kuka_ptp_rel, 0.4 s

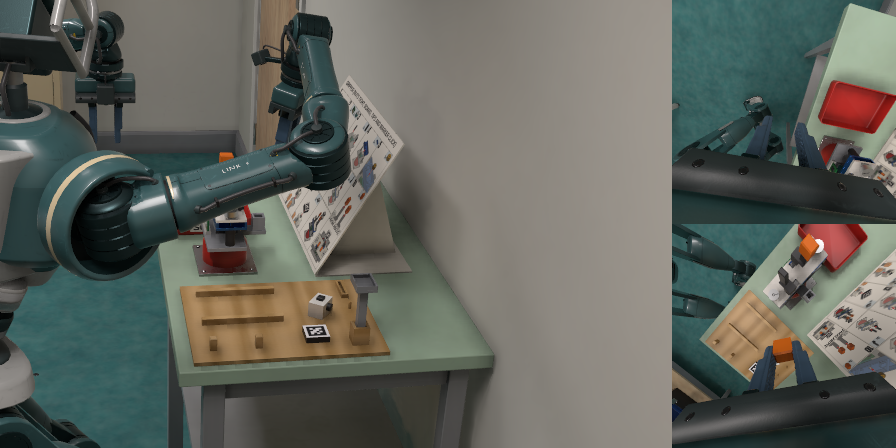R joints 106 27 -79 80 -70 104 -58, 480 -91 269, -7 16 -98, 89 46 2, 23. L joints 108 71 -89 120 -75 103 -70, 364 301 187, -1 -1 -100, 86 -50 -1, 32. Torso joints 321. Base. Camera -681 -1425 930, 64 65 -41, 74 -67 7

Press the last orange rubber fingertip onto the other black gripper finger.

R: PTP_REL {A1 2.86, A2 -12.99, A3 -2.27, A4 -8.11, A5 4.60, A6 -0.20, A7 28.80}
R: GRIP(0.3)
L: PTP_REL {A1 0.00, A2 0.06, A3 0.02, A4 0.04, A5 0.00, A6 0.00, A7 -0.02}
